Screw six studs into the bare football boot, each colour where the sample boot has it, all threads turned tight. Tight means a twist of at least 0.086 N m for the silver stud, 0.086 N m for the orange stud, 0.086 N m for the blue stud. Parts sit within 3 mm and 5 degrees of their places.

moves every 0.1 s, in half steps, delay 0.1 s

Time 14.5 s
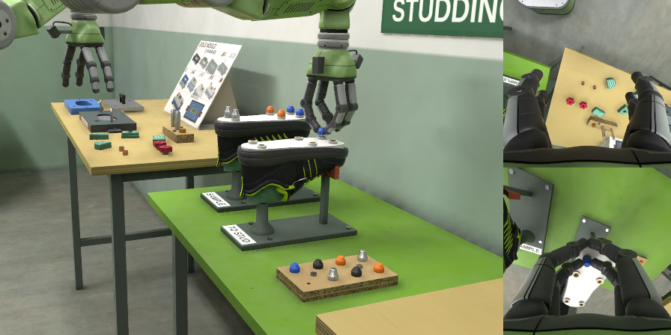C515 R540551529500600500558500418000t518494646i518507646m482513646r482486646e481487478 L402541598500600500431500572126t518574647i518426647m482426647r482574647e371506533

R497502480500622500500r500504499
R494502480500622500500
R492502480500622500500
R487502482499622501500m500494498
R485502484499622501500
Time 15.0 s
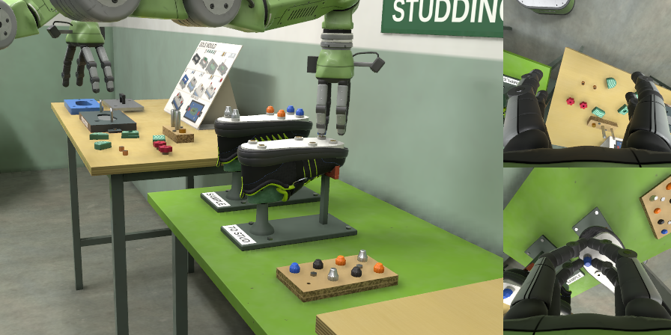C515 R540551525500600500457500410000t518494646i518507646m482514647r482487646e480495475 L402541598500600500431500572126t518574647i518426647m482426647r482574647e371506533

R482502490500620500500
R479502493500620500500
R479502496500622500500
R477502500499622501500
R479502504499622501500
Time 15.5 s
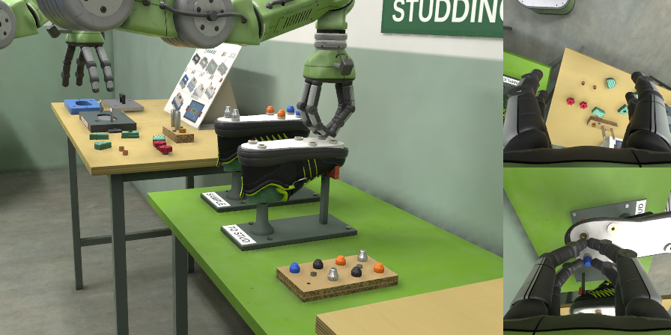C515 R536551522500600500400500494000t518494646i518507646m482514646r482487646e477502474 L402541598500600500431500572126t518574647i518426647m482426647r482574647e371506533

R479502507500620500500
R482502510500620500500
R484502513501620501500
R489502514501622501500
R491502517500622500500
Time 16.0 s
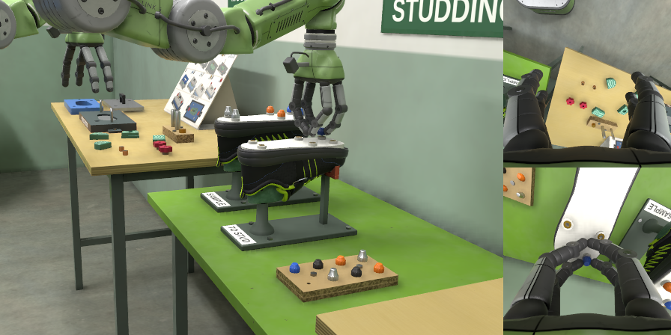C515 R532551524500600501445500584000t518494646i518507646m482513646r482486646e475507475 L402541598500600500431500572126t518574647i518426647m482426647r482574647e371506533

R496502518499622501500
R498502518501620501500
R503502517501620501500
R506502514500620500500
R508502511500622500500
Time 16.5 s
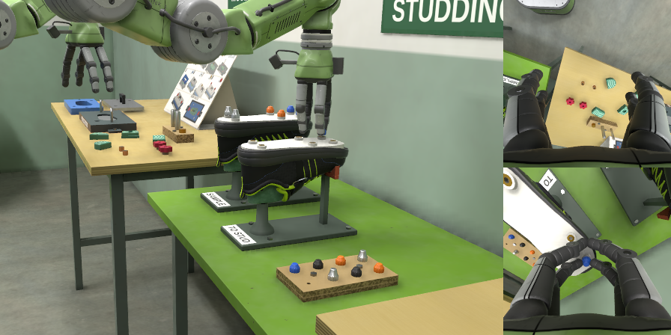C515 R532551529500600500546500589000t518494646i518507646m482512646r482485646e476505478 L402541598500600500431500572126t518574647i518426647m482426647r482574647e371506533

R511502509500618500500
R508502506501598501500
R507502501503572500500
R503502500503540500500
hold
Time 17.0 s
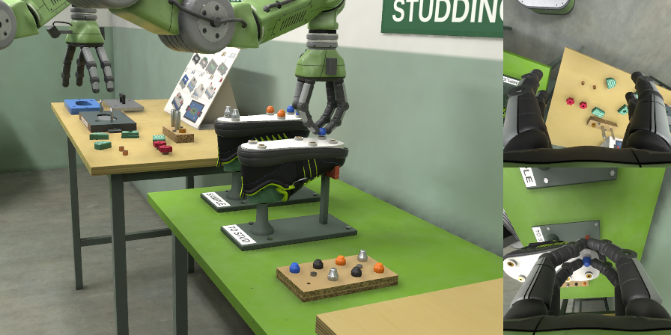C515 R535551531501600500597499525000t518494646i518507646m482513646r482486646e478502480 L402541598500600500431500572126t518574647i518426647m482426647r482574647e371506533

hold
R496502499500500500500
hold
hold
Rt500489501i500509501m500508500r500494500
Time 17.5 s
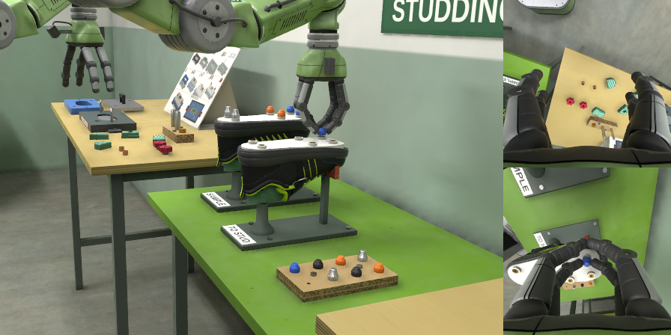C515 R535551531501600500597499522000t518494646i518507646m482513646r482486646e478502480 L402541598500600500431500572126t518574647i518426647m482426647r482574647e371506533

Rt500486500i500508500m500507499r500492499
Rt500477505i500516505
Rt500475504i500516504m500505500r500495500
Rt500475502i500516503m500502501r500500501
Rt500474499i500516502m500500501
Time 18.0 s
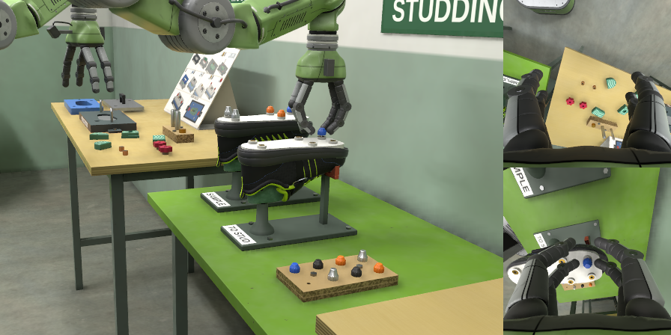C515 R534552532500600500597500523041t518467650i518524650m482520645r482478645e478503480 L402541598500600500431500572126t518574647i518426647m482426647r482574647e371506533

Rt500474497i500516501r500502501
Rt500474495i500517500
Rt500475492i500517499
Rt500479492i500517498
Rt500485495i500517498
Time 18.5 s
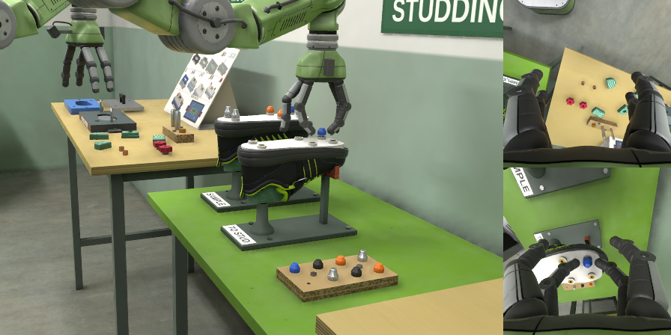C515 R534552532500600500597500522104t518427644i518548650m482520646r482480647e478503479 L402541598500600500431500572126t518574647i518426647m482426647r482574647e371506533

Rt500491497i500517497
Rt500493498i500516496
Rt500493497i500516495
R499498496t500493497i500516494
Rt500493496i500516493
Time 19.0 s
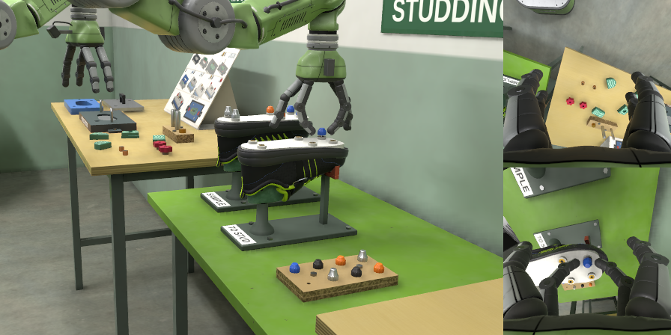C515 R534552532500600500597500522126t518411638i518572646m482520646r482480647e478503479 L402541598500600500431500572126t518574647i518426647m482426647r482574647e371506533

R499496496t500493496i500515492
Rt500493496i500514492
Rt500494496i500511494
Rt500493495i500507496
R496500496500488500500i500507496
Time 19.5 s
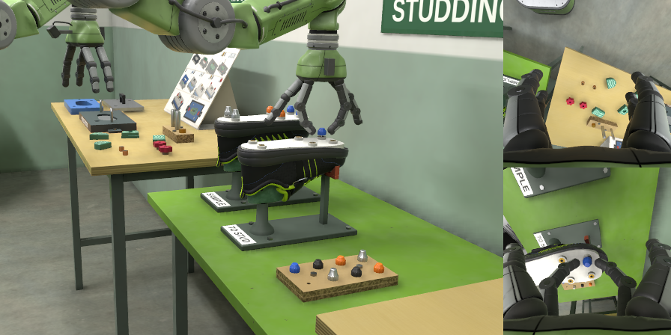C515 R534552531500600500597500522126t518401632i518593635m482520646r482480647e478503479 L402541598500600500431500572126t518574647i518426647m482426647r482574647e371506533

R492500494500466500500t500498498i500506496
R489500491500436500500i500506496
R487500490500406500500t500501500i500506496
R485500487500388500500t500501500
R486500483500382500500
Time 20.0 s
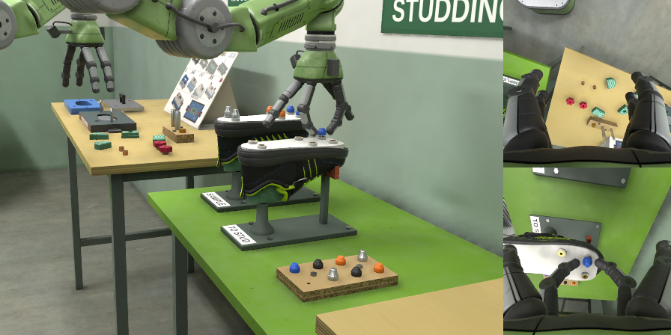C515 R532552530500600500573500568126t518398629i518603629m482520646r482480647e476506478 L402541598500600500431500572126t518574647i518426647m482426647r482574647e371506533

R489498480500380500500t500502501
R494498480500380500500
R497498480500380500500t500502501
R502500479499382501500t500502501
R506500480500382500500
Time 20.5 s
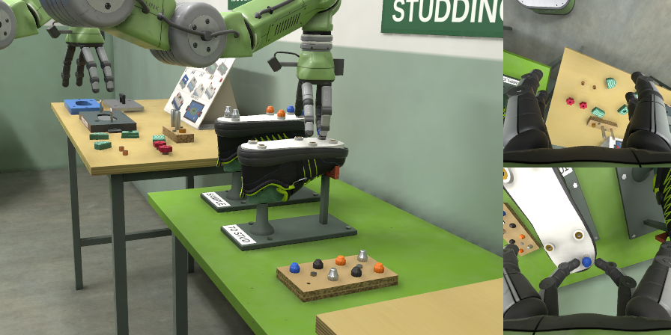C515 R531552526500600501477499597126t518401630i518604628m482520646r482480647e475507475 L402541598500600500431500572126t518574647i518426647m482426647r482574647e371506533

R509498483500380500500
R511498486500380500500
R514496489499380499500
R514498492501380499500
R516498496500382500500
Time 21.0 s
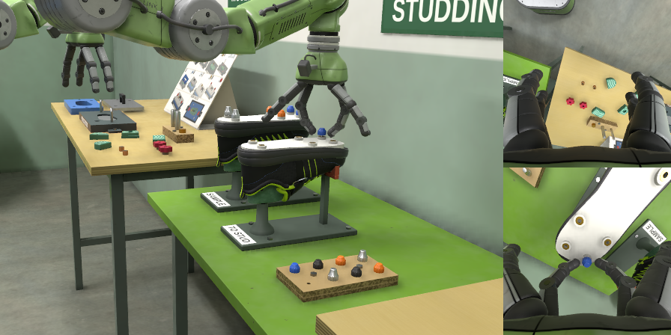C515 R534552523500600500404500527126t518402631i518604628m482520646r482480647e476504473 L402541598500600500431500572126t518574647i518426647m482426647r482574647e371506533

R516498499500382500500
R516496504501382499500
R513498507501382499500
R513498510501382499500
R508498511500380500500
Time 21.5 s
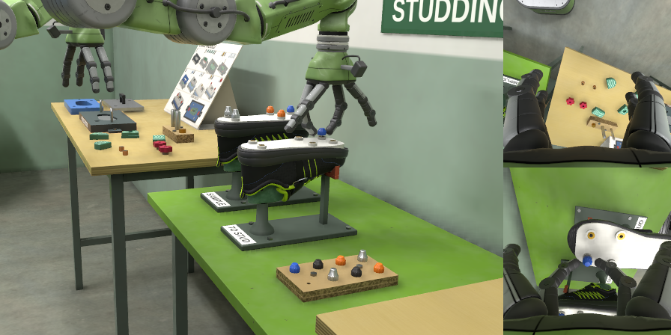C515 R538552524499600500429499430126t518402631i518604628m482520646r482480647e479497475 L402541598500600500431500572126t518574647i518426647m482426647r482574647e371506533

R504498513500380500500
R501498516501382499500
R497498517501382499500
R493498516501382499500
R490496513501382499500e499490510 Le503498503
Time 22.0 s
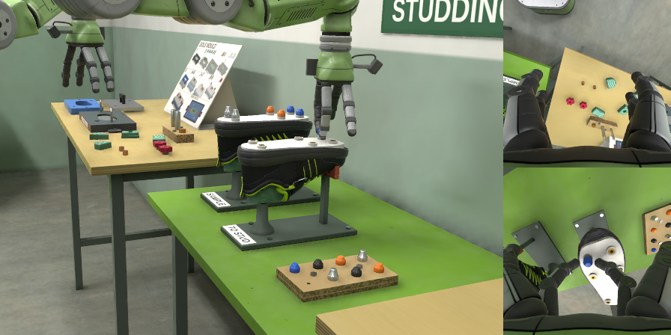C515 R540552528500600499526499404126t518402631i518604628m482520646r482480647e480490478 L402541598500600500431500572126t518574647i518426647m482426647r482574647e371506533

R486498511500382500500e496492507
R484498510500380500500e496490507
R484498507500394500500
R487500501500416500500
R490498499500446500500
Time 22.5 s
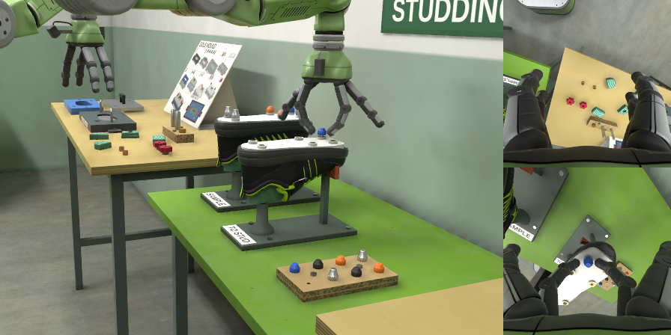C515 R537552531501600500595499469126t518402631i518604628m482520646r482480647e479488479 L402541598500600500431500572126t518574647i518426647m482426647r482574647e371505533

R494498497501476501500
hold
R499498496500500500500
hold
hold
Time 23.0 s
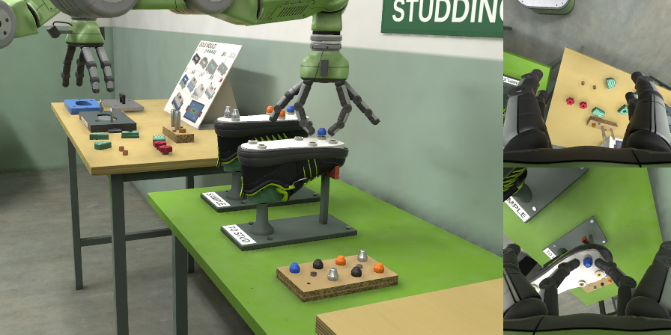C515 R536552531500600500599500486126t518402631i518604628m482520646r482480647e478488479 L402541598500600500431500572126t518574647i518426647m482426647r482574647e371505533

Rm500490500r500510500
hold
Rr500509500
Rm500490499r500505499
R497500497m500488498r500509498
Rm500487498r500512497
Rm500485496r500515495
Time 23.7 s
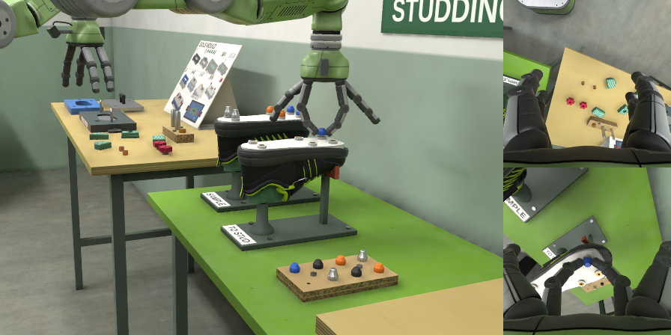C515 R536552531501600500599499486126t518402631i518604628m482514649r482487648e478488479 L402541598500600500431500572126t518574647i518426647m482426647r482574647e371505533

Rm500482493r500517494
Rr500519492
hold
hold
R500502497500524500500
R504502496500552500500
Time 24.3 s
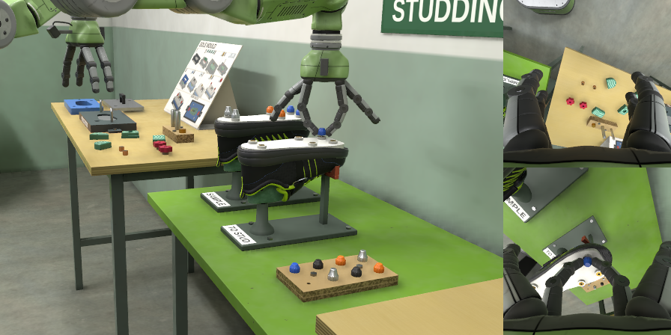C515 R536552531501600500599499485126t518402631i518604628m482514649r482487648e479488479 L402541598500600500431500572126t518574647i518426647m482426647r482574647e371505533

R509502492501586501500
R511502489501610501500
R510502484500622500500
R507502482500624500500
R503502480500624500500
